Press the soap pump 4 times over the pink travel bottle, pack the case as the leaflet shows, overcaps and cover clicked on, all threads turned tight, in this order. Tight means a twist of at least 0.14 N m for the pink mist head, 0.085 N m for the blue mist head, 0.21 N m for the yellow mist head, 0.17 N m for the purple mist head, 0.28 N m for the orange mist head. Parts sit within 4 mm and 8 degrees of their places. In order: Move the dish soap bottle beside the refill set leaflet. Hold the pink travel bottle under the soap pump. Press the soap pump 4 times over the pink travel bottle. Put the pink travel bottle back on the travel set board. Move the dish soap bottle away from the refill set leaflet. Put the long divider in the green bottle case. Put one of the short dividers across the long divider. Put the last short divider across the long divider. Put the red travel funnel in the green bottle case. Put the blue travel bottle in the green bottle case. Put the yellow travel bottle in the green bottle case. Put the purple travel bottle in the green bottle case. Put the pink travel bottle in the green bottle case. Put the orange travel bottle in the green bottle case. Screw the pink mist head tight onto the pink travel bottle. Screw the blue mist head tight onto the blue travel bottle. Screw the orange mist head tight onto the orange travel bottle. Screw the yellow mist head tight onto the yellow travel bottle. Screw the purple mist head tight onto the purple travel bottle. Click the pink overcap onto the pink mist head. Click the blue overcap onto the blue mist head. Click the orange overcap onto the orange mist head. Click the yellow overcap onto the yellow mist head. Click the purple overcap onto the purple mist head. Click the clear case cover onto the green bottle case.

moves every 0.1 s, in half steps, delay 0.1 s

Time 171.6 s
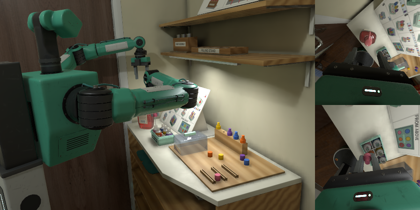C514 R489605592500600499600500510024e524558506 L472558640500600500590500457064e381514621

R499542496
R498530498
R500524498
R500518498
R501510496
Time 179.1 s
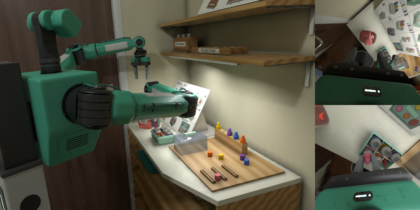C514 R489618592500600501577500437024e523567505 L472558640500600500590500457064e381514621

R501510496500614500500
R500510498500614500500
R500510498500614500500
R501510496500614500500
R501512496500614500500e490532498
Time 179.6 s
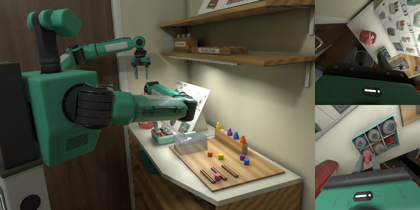C514 R489618592501600500481500402024e522571505 L472558640500600500590500457064e381514621

R500512498500614500500
R500510498502614500500
R500512498502614500500
R498512498502614500500
R498510498500614498500e486534499
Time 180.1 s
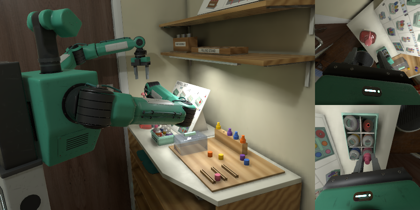C514 R489618592500600500405500470024e520576505 L472558640500600500590500457064e381514621

R500512498500614498500
R500512498502614500500e492522499
R501510496502614498500e501506496
R501512496502614498500
R500512498500614498500e496508499
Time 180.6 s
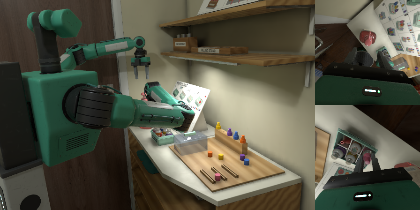C514 R489618592500600500428500570024e518581505 L472558640500600500590500457064e381514621

R500512498500614498500e498502500
R501512496500614498500e494512501
R501512496500614498500e500504498
R501512496500616498500e498506500
R501512496500616500500e492518499
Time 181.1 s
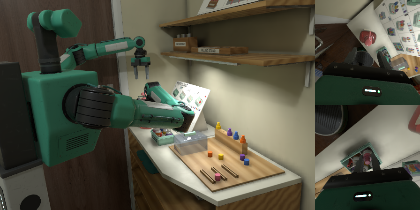C514 R489618592500600500527500596024e518581505 L472558640500600500590500457064e381514621

R501510496500606498510e486526499
R500504498500566498508
R500496498500518500500
R498476498500462500500
R498468498500418500500e519446507
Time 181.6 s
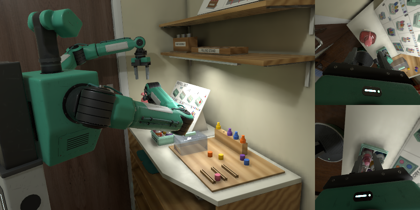C514 R489617592500600500561500580032e517582505 L472559640500600500590500457064e381514621

R498478498500400500500e522442504
R501490496500398502500
R501498496500398502500
R502498498500398500500
R500498498500396500500
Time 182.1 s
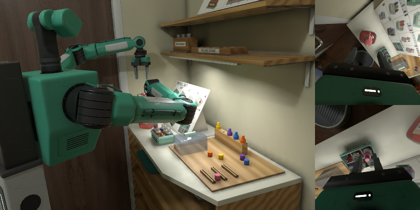C514 R489615592500600500469500595032e521572505 L472558640500600500590500457064e381514621

R498498498500398502500
R498498498500398502500
R501498496500398500500
R501498496500398500500
R500498498500398502500
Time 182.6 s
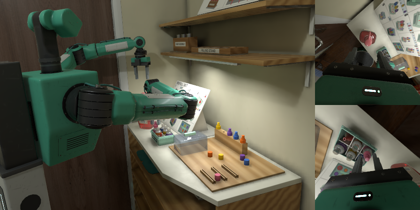C514 R489615592500600500404500527032e523567505 L472558640500600500590500457064e381514621

R500496498500398502500
R501498496500398502500
R501500496500398500500
R500498498500398500500e500496500
R498498498500396502500
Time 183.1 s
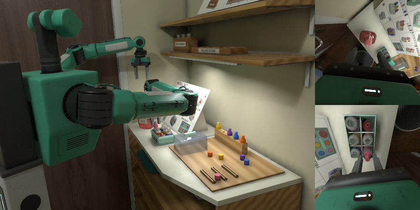C514 R489615592501600500424500435032e523564505 L472558640500600500590500457064e381514621

R498498498500404502468
R501498496500442500500
R501498496500480500500
hold
R500500498
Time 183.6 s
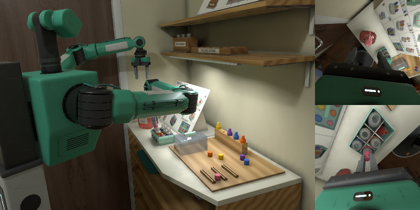C514 R489615592500600500461500408014e524562505 L472558640500600500590500457064e381514621

R501506496
R501516496
R501522494
R503528494
R503530494
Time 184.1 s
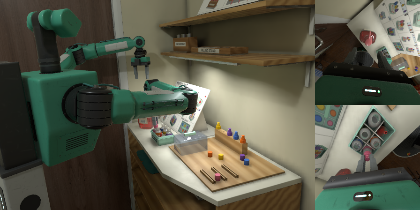C514 R489615592501600501461501408014e524563505 L472558640500600500590500457064e381514621

hold
hold
hold
hold
hold
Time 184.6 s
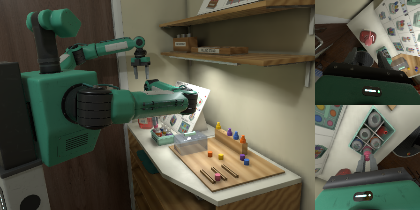C514 R489615592500600501461501408014e524563505 L472558640500600500590500457064e381514621

R501534494
R499538494498508500500
R499538494498544500500
R499540494500582502500
R499540494500600502500
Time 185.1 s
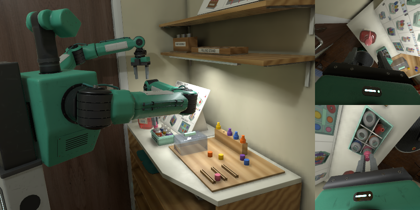C514 R489615592501600501434502425014e524564505 L472558640500600500590500457064e381514621

R499540492498604502500
R499540494498604502500
R499540494498604502500e492540497
R499540492498604502500e490544498
R499540492498604502500
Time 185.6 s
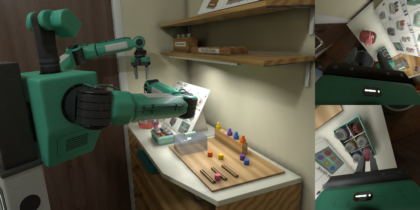C514 R489615592501600501401501513014e523568505 L472558640500600500590500457064e381514621

R499540494498604502500
R497540493498604502500
R497540493498604500500
R497540493498604500500
R497540493498604502500
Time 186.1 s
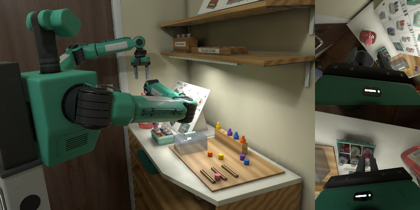C514 R489615592501600501455499589014e521572505 L472558640500600500590500457064e381514621

R499540494498600502500
R499540496498576502500
R501540496498552500500
R501538494498540500500
R502500500500484500500
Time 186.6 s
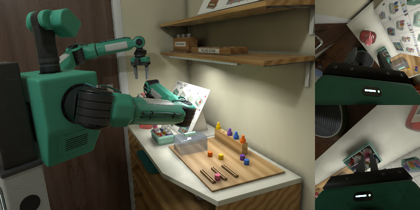C514 R488615592500600501517499599014e520576505 L472558640500600500590500457064e381514621

hold
hold
hold
hold
hold
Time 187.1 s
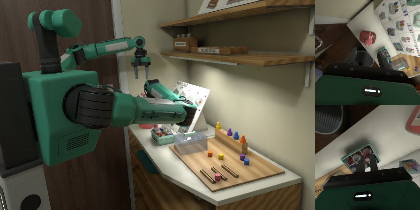C514 R489615592501600501503499600014e521575505 L472558640500600500590500457064e381514621

hold
R498500498500500502512
R498494498
R501476496
R507458493500496500514
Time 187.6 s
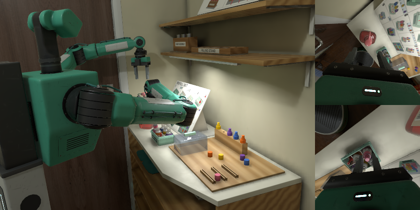C514 R489613592500600501503499600026e521574505 L472558640500600500590500457064e381514621

R537456476500478500500
R569462456500460500500e549464452
R597474438500452500500e563456430
R608484432500452500500
R610492430500460502500
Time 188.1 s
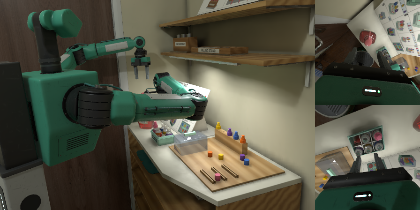C514 R509605580500600501468499595040e534565491 L472558640500600500590500457064e381514621

R608496432500464502500
R605498436500446500500
R601498437500426500500
R603500435498416500500
R607500434500414500500
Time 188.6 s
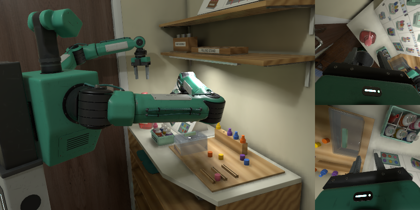C514 R538605563499600500421499562040e544562470 L472558640500600500590500457064e381514621

R608500432500418500500
R610502430500420500500
R610502432500424500500
R608502432500428500500
R598502439500436498500
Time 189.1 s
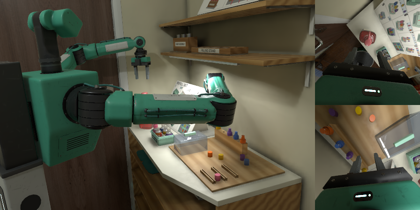C514 R569605545499600500400499492040e548559453 L472558640500600500590500457064e381514621

R585502446500446498500
R564500461500460500500
R539498475500474500500
R517498487500488498500
R503498494
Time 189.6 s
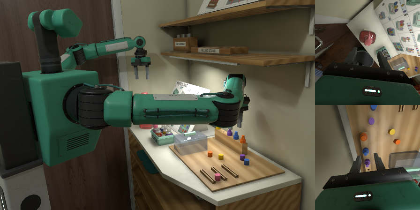C514 R585606535500600500408500460040e549557448 L472558640500600500590500457064e381514621

hold
R498498500500500500500
hold
hold
hold
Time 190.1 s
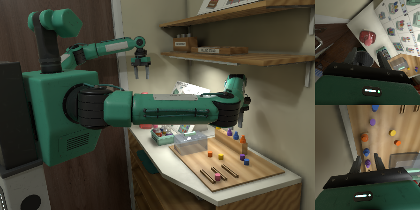C514 R585606535500600500408500460040e549557448 L472558640500600500590500457064e381514621

hold
hold
R496498501
hold
hold
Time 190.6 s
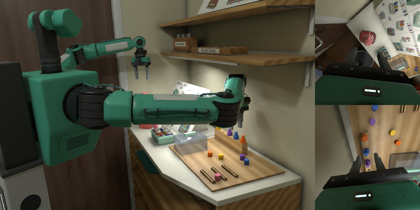C514 R584606536500600500408500460040e549557449 L472558640500600500590500457064e381514621

hold
R500514502
R501532504
R501544504
R500544500
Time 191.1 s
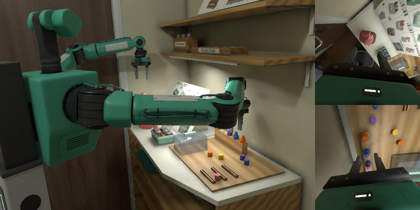C514 R585612536500600500408500460040e548560450 L472558640500600500590500457064e381514621

R498534500
R496524499
R496512499
hold
hold
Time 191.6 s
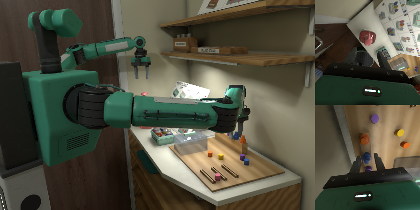C514 R585619536500600500408500460040e548563450 L472558640500600500590500457064e381514621

R498498500500500498460
hold
hold
hold
hold
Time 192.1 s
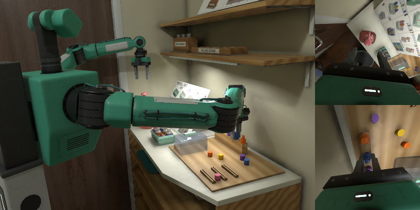C514 R585619537500600500408500460024e548563450 L472558640500600500590500457064e381514621

R498496498
hold
hold
hold
R498478500
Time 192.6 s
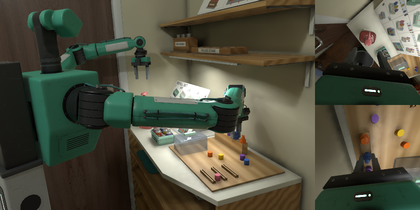C514 R585618536500600500408500460024e548563450 L472558640500600500590500457064e381514621

R498452500
R498420500
R491404503500494502500
R461424523500466502500
R428456548500438500500
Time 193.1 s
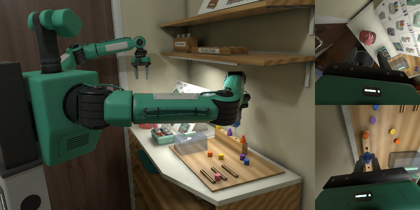C514 R582600539500600501413500450024e548555451 L472558639500600500590500457064e381514621

R409480563498420500500
R402490568500412500500
R398496569500410502500
R398496567500412502500
R398496567502410502500
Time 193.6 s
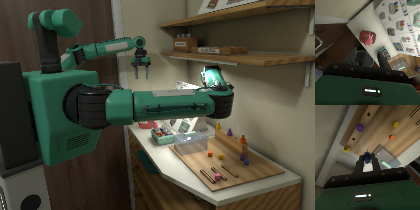C514 R555597557500600500477500403024e546554464 L472558640500600500590500457064e381514621

R398496567502410502500
R398496567500410500500
R398496567500410500500
R398496567502410502500
R400496567502412502500
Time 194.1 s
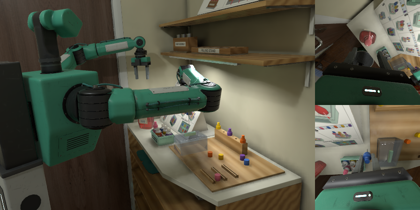C514 R527596576499600500560500420024e539553484 L472558640500600500590500457064e381514621

R400496567502412500500
R403496566500412500500
R410496559500418500500
R422498551502430500500
R447506533502452502500
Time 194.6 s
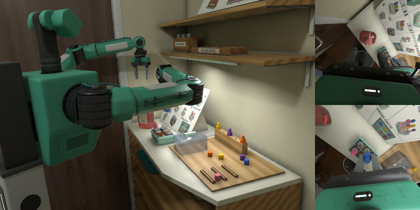C514 R502596594499600500599501486024e527551504 L472558640500600500590500457064e381514621

R475514514500476500500
R493510503502492500500
R498502498502498500500
hold
hold
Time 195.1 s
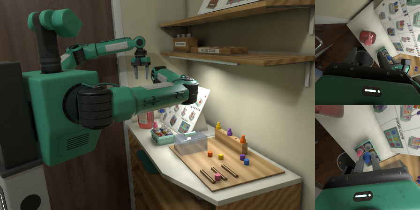C514 R499598596499600500600501497024e524552506 L472558640500600500590500457064e381514621

hold
hold
hold
hold
R501498496
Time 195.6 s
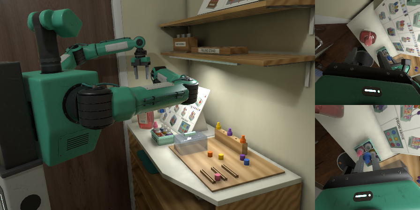C514 R498598596499600500600501497024e524552506 L472558640500600500590500457064e381514621

R503498494
hold
hold
hold
R501512494
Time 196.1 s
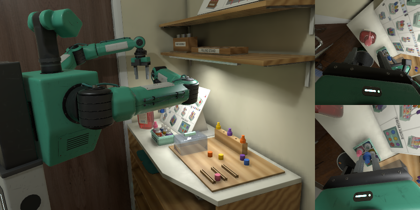C514 R499598596499600500600501497024e525552506 L472558640500600500590500457064e381514621

R504528491500500498500
R504544491
R499552494
R498544498
R498532498
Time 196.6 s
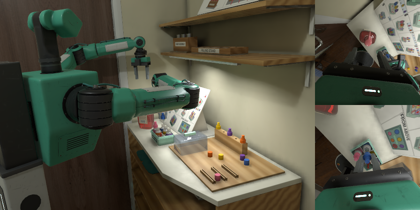C514 R499610595500600500600500497024e525558504 L472558640500600500590500457064e381514621

R499524496
R501520496
R501510496
hold
hold
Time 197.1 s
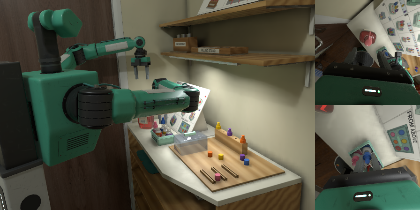C514 R499614595500600500600500497024e525560504 L472558640500600500590500457064e381514621

hold
R500498498
hold
hold
R498498500
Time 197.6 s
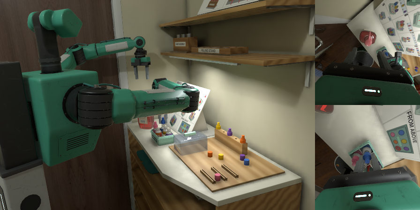C514 R499614595500600500600500497024e525560504 L472558640500600500590500457064e381514621

R498500500
R498506500
R498510498
R500514498
R501518496
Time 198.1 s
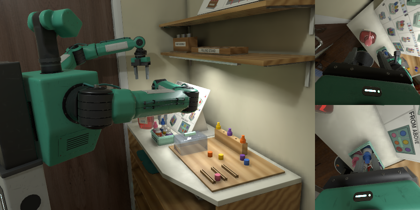C514 R499617595500600500600500497024e525561505 L472558640500600500590500457064e381514621

hold
hold
R500504498
hold
R499504496500508500500
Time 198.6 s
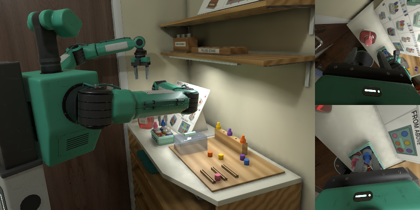C514 R499618595500600500600500497024e524562505 L472558640500600500590500457064e381514621

R501508496500548500500
R501510496500590500500
R501510496500608500500
R501510496498612498500
R503512494498614500500
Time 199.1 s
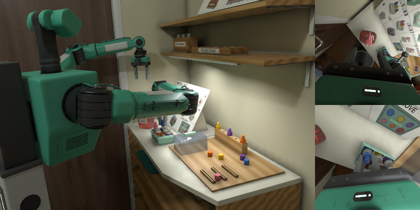C514 R499618595500600500569501428024e524564505 L472558640500600500590500457064e381514621

R503510494498614500500e494524501
R503510492498614498500
R503512494498614498500
R503512494498614500500
R501512494498614500500
